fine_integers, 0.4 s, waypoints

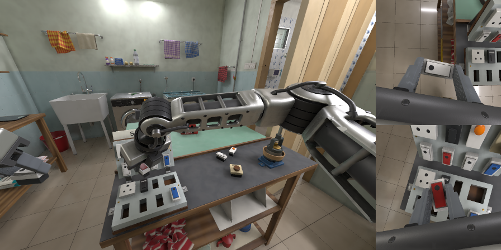R 454 66 151, 42 32 -85, 60 -80 0, 24. L 399 283 217, 52 -2 -85, -4 -100 0, 49. Base. Camera 131 -17 408, 91 -17 -39, -18 -98 0
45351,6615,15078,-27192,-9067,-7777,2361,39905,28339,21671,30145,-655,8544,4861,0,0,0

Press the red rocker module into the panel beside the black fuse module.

43384,6976,14078,-28467,-5991,-8297,0,39883,28433,21728,30141,-657,8549,3861,93,-20,14
